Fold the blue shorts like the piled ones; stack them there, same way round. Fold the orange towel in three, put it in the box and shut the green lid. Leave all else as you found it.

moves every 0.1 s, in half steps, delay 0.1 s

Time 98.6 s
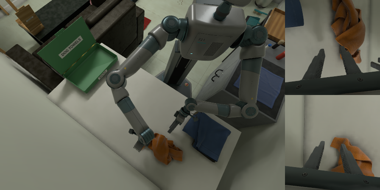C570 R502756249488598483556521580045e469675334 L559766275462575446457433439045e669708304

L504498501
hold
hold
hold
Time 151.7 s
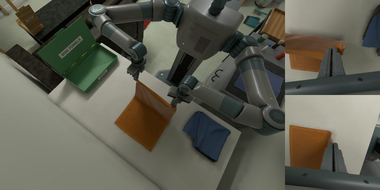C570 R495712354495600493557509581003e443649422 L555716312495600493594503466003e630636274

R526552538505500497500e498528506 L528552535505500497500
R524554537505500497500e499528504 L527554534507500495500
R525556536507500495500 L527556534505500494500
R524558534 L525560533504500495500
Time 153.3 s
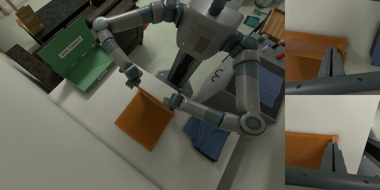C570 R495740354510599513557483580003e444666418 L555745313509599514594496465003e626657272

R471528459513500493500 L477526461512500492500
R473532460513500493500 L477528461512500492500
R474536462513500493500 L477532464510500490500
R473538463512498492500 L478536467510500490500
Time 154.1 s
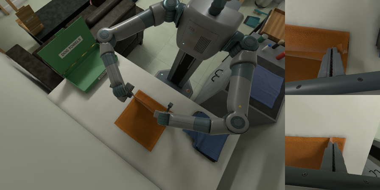C570 R485752340520594527554466577003e450672404 L547755301519594528593492465003e616666275

R481548472511500493500 L484542475509500492500
R481550472511500493500 L486542476509500492500
R482552475511498493500 L487544477509500492500
R486554479509498495500 L489546478509500492500
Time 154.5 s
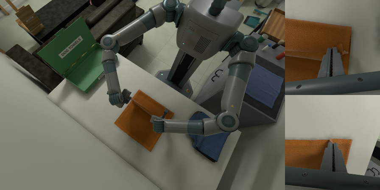C570 R482761335524591533553459574003e455678397 L544762297523591534593490464003e610672278

R488550483509500495500 L491546483508500493500
R492548488508500496500 L493542487507502495500
R493540492507500498500 L496534492504502495500
R497530495 L498524496504500495500
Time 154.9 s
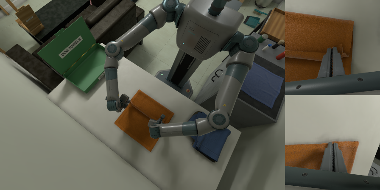C570 R479769332528588538551453572003e461683389 L542770294526588539592489463003e604679281

R498518499503500500500 L501514498
hold
hold
L503500500
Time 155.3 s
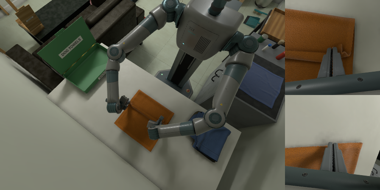C570 R479773331528588539551452571003e464686386 L542773294527587540592488463003e601682283

hold
hold
R500498503500500500536 L502498501498500499535
hold
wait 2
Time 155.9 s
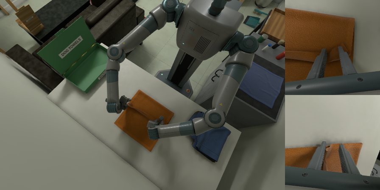C570 R479773331528588539551452571039e464686386 L542773293528587540592487463038e601682284

R500498497499500502500 L500496497499500502500
R494498488495500503500 L495496491493500505500
R484496475488500508500 L484494475488500508500
R472496458483500512500 L472496458483500512500
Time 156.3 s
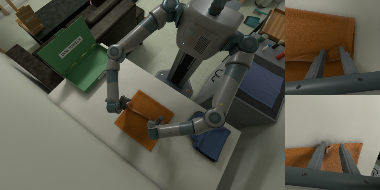C570 R478773331527588539551453572039e464686386 L541773293527588539592487464038e601681284

R461496443478500515500 L461496443479500517500
R454498435475500518500 L455498438476500517500
R457498438476498517500 L457498438476504517500
R467496448480498515500 L467496445482512516500
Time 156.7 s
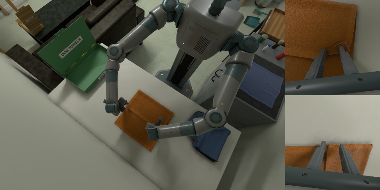C570 R472773322521594529554465576039e464684385 L535772285520593529593491465038e600679283

R478494460484500510500 L479494455488522516500
R488494470489500507500 L486494463494532513500
R493492477493500505500 L492494468498540512500
R495492481 L492494471501544508500
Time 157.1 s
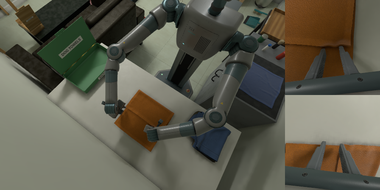C570 R468772315514597520556476579039e465682384 L531772276514597520590496456038e599677283

R495492483498500503500 L496492473501546508500
R497492485 L494492475501546508500
R498490486496500502500 L496490476503546510500
R498490486496500502500 L497490478504546508500
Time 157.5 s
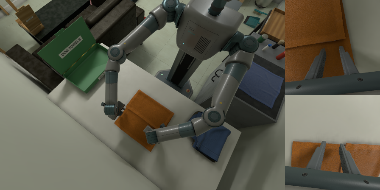C570 R466771311513598518556478580039e466681381 L529771271514598517575500434038e597677284

R498490486 L499490476504546508500
R497488488498500503500 L497488478502546507500
R497488488 L499488479501544508500
R499486489498500503500 L499488479501544508500
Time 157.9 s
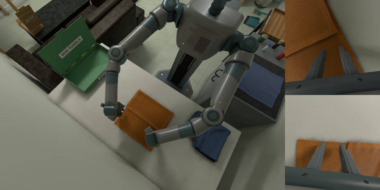C570 R466770309512598516556480580039e467681380 L528770267514598515555505417038e595677285

R499486489496500502500 L499488482503544510500
R500486490 L501486483504546508500
R499486492496500502500 L501484483504546508500
R499484492 L502484484504546508500
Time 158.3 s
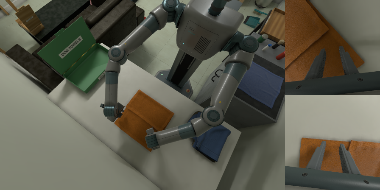C570 R465768306511598515557482580039e467680379 L528768264513598513532509406038e595676285

R499484494 L502484484503546510500
R499484494499500502500 L504484485501544508500
R501484496498500503500 L506484487501544508500
R501482496 L506482489502544507500
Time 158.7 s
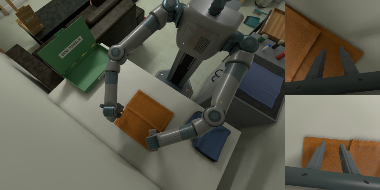C570 R465766305510599514557483581039e467678379 L528766261512599512506511401038e596675284

R501482496496500502500 L507482491504546508500
R501482496 L506480492504546508500
R501480498496500502500 L509482492503546510500
R501480498 L511480493503546510500
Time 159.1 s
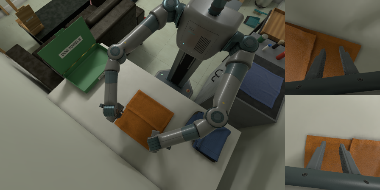C570 R465764304509599512557485581039e467677379 L528763258510599511479513403038e598673283

R501480498 L512482494504544508500
R503480500499500502500 L511480496502540507500
R503482500499500502500 L511484496502534507500
R502486501 L510486497502528504500
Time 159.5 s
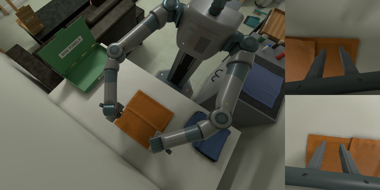C570 R465761303508599511557487581039e466675380 L530761257508599510455513412038e602671281

R503490502499500502500 L507488501502520504500
hold
hold
hold
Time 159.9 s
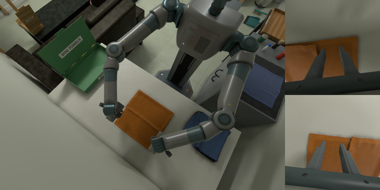C570 R465759303507599510557488581039e465674380 L531759257507599510443512419038e604670280

hold
B503500500
B511499500
B522497500
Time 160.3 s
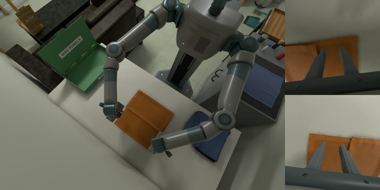C570 R464759303507599510557488581039e465674380 L531758256506599510443512419038e604670279

B531496500
L497504498 B534495500
B531496500
B522497500
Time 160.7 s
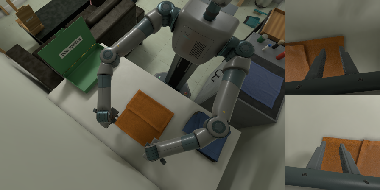C570 R455760292507599510557487581039e457674371 L521760246507599511443512419038e595671271

hold
hold
hold
hold
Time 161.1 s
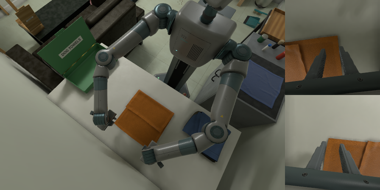C570 R453759290507599510557488581039e452674368 L519758244507599510443512419038e593670266

hold
hold
hold
hold
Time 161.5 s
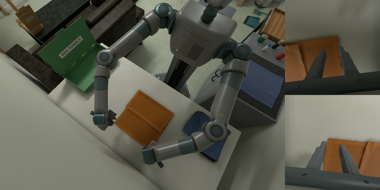C570 R453760290507599510557488581039e453674367 L519759243507599510443512419038e592671267

hold
hold
hold
hold
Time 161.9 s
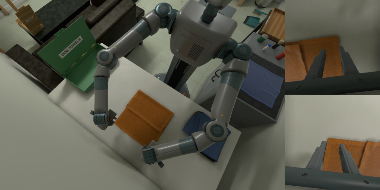C570 R453759290507599510557488581039e453674367 L519759244507599510443512419038e592670267

hold
R507508501499500502500 L506510499499500502500
R511522499496500502500 L510522497496500502500
R515540497495500503500 L514540496496500502500
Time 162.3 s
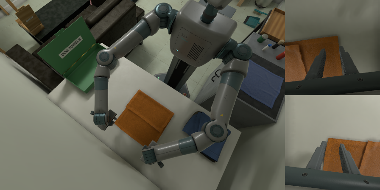C570 R453760290507599510557488581039e453674367 L519760243506599510443512419038e592671267

R517552495495500503500 L513552493495502503500
R515558497495502503500 L512560494495502503500
R512558497493502505500 L509562495493502505500
R508556499 L508556496493500505500
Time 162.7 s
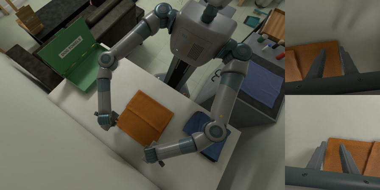C570 R455769289505600507558491581039e454678367 L521768242505600507442509419038e594675267

R506552499495500503500 L506552499495500503500
R503542500 L503542500
R500532503 L502532501
R499518502 L500518503
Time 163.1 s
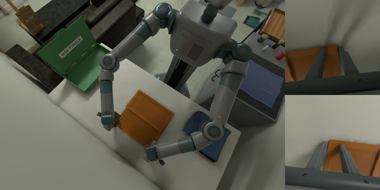C570 R456777288503600505558494581039e456683367 L522777241503600505442506419038e595680267

R500508503
hold
hold
L502502501
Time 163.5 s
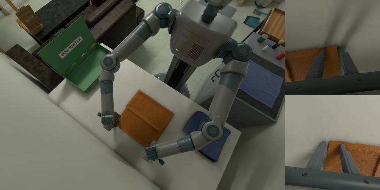C570 R456778288503600504558495581039e456685367 L522779241503600504442505419038e594681268

hold
R502502504500500500497 L502502504500500500497
R503502505500500500496 L503500505
R505502507499500502497 L503500505500500500497
R507502508 L505500507
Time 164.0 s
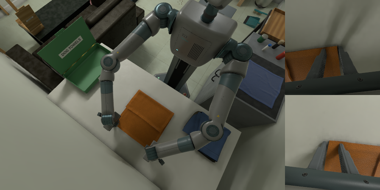C570 R456778289503600504558494581033e456685367 L522779242503600505442506419033e594681268

R507502508500500500497 L507500508499500502497
R507502511 L508500509
R507502511500500500497 L508502509500500500497
R507502511 L507500508
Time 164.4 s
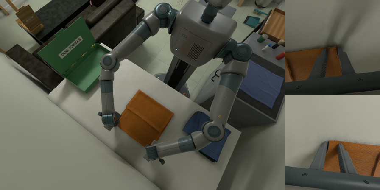C570 R457778289503600504558495581027e455685368 L522779243503600504442505419027e596681267

R505502509500500500497 L505502509500500500497
R505502509 L505500509
R505502509500500500497 L507502508500500500497
R505502509
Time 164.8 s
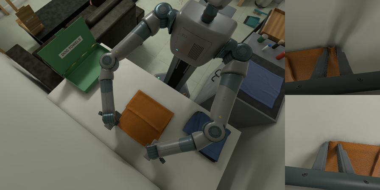C570 R458778290503600504558495581021e454684369 L523778244503600504442505419020e597681267

R504504508500500500497 L505502504500500500497
hold
R502504504500500500497 L503502502500500500497
hold
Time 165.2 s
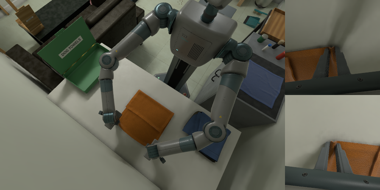C570 R458778291503600504558495581015e454684370 L523778244503600505442505419014e597681267

R500504503500500500497 L503502502498500499497
hold
R500502503502500501497 L502502501500500500497
L502502501500500500500
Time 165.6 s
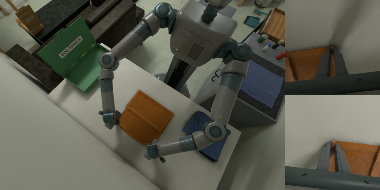C570 R458778291503600504558495581009e454685370 L523778244503600504442505419007e597681267

R500504503500500500497 L502502501500500500497
hold
hold
hold
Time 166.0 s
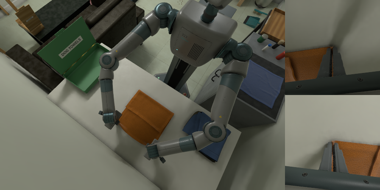C570 R458778291503600504558495581005e454685370 L523778244503600504442506419005e597681267

hold
R502488504499500502490 L503488502499500502500
R502472504496500505500 L503472502495500503500
R504452508495500506500 L507450508493500505500
R507436513492500507500 L508434512492500507500
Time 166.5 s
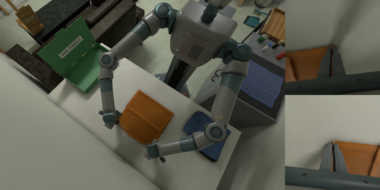C570 R458777291503600503558496581004e453684371 L523777244503600503442504419005e598680266

R513428518492500507500 L515428520492500507500
R517428527491500505500 L517428524492500507500
R520432529492500504500 L520432529493500505500
R524436534492500504500 L522436533493500505500
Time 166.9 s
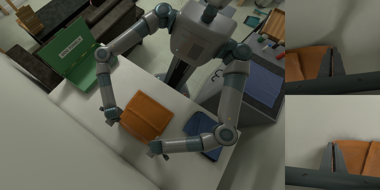C570 R460766293498600499558502581004e447677376 L525767247499600499442498419005e606672262

R524440537493500505500 L526440538493500505500
R529444541492500507500 L530444542491500505500
R532448546492500507500 L532448546491500505500
R533452549492500507500 L534452550492500507500
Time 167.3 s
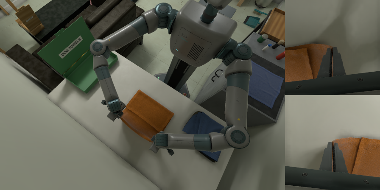C570 R463757299496600494558507581004e442672383 L529757252496600494442493419005e614666260

R536458551492500504500 L536458551493500505500e539468493
R537464553492500504500 L537462553493500505500e538474494
R538468556493500505500 L539470557493500505500e534482496
R539474557492500507500 L541472558492500507500e532486498
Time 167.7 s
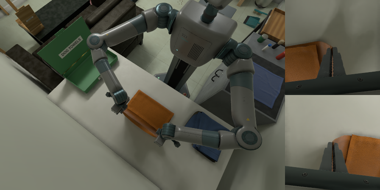C570 R469749307493599489557513581004e438668390 L535749260492599489442487419005e622660258

R541480558492500507500 L542480559492500507500
R542484559492500507500 L542484559493500505500
R542490559493500505500 L541490561493500505500
R542496559492500504500 L541496561492498504500
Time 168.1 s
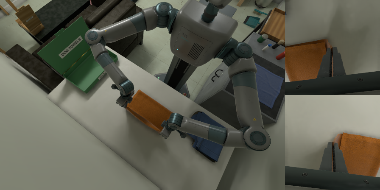C570 R475746316489598485557519580004e435666396 L541746270489598485443481420005e628658258

R541502561492500504500 L541502561491498505500
R541506561491500505500 L543506562491500505500
R541510558492500507500e496518515 L541512561492500507500
R541518558492500507500e498520512 L541518558492500507500e508522499
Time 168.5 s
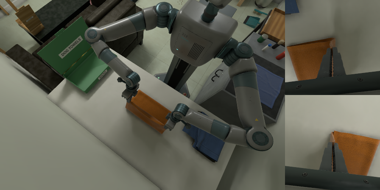C570 R482746326486597480556524579004e434668401 L548746279486597480444476421005e632660258

R539526557492500507500 L540526555492500507500
R537532553492500507500 L539530554491500505500
R534538550492500507500 L536538551491500505500
R531542548492498507500 L533542549491500505500
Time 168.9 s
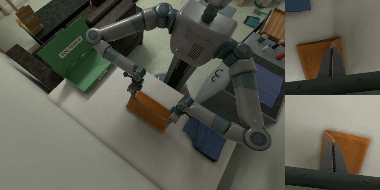C570 R488750335483595476555530578004e434672403 L554750289483595475445470422005e633664258

R529548544489498507500 L529550544492500507500
R527554540489500507500 L527554540492500507500
R524558534489500507500 L524558534492500507500e494562513
R522562527489500507500 L519560528489500507500e493562512
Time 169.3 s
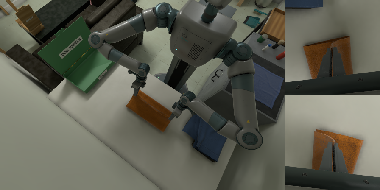C570 R493758342479593471554536576004e435681404 L559758296480593471446465424005e633674259

R517562521492500507500 L514560521489500507500
R510558516492500507500e513546506 L510558516492500507500
R505548509493500505500 L507548511493500505500
R503536505493500505500 L505538507495500503500
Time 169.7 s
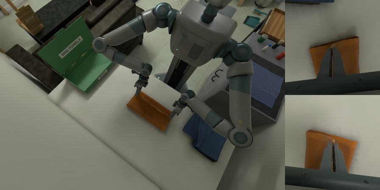C570 R496768346476591467552541575004e438691406 L562768300476591466447459426005e632684261

R503522502 L503522505
hold
L502502501499500502500
hold
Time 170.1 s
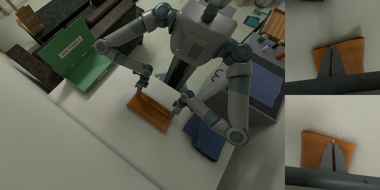C570 R496773347474590464552544573004e439695406 L562773300475590464448456427005e632689263

hold
hold
R500498503502500497528 L502498501504500498528
R502496504507500495500 L500496503507500495500
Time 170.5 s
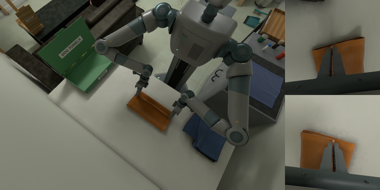C570 R496773347474590464552544573004e439695406 L562773300475590464448456427005e632689263

R502494501508500493500 L500494503508500493500
R503494502508500493500 L500492503508500493500
R502494501507500495500 L502494501
L502496501504500498500
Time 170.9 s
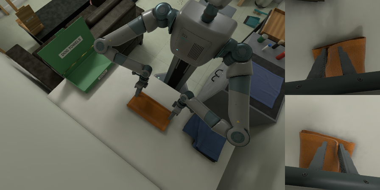C570 R497773347477592468553540575032e438693406 L562772301478592468447461425033e632687262

hold
hold
hold
hold
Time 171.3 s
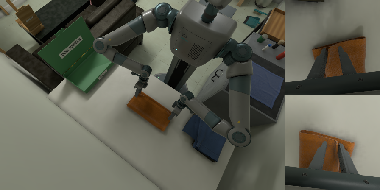C570 R497772347478593469553537576032e438692406 L562772301478593469446463424033e632686262

hold
hold
L502500501
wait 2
R514498521507500495500 L515498520507500495500
R526494538515500491500 L527494537513500490500
R529478544522500485500 L530478542524500483500e497464490
R524462534529500480500 L524462534529498480500
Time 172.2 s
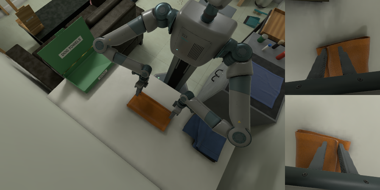C570 R499772350481595474554532577032e438692406 L565772304482595474445468423033e633686262

R515452520529496480500 L513450518531494481500
R507450508527488483500 L505450509529488482500
R503460500519476489500e486442489 L500460503522478489500
R499470494511466493500 L497470498514468496500
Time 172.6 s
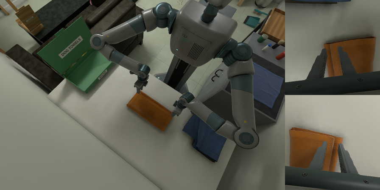C570 R501765353492599488554514583032e436684405 L567765307493599489446487417033e633677260

R498480493504460498500 L497480495510460500500
R495486493501458498500 L497486495507458501500
R496488492500458500500 L495488493507456501500
R495488491500458500500 L495490493506456502500e507500501
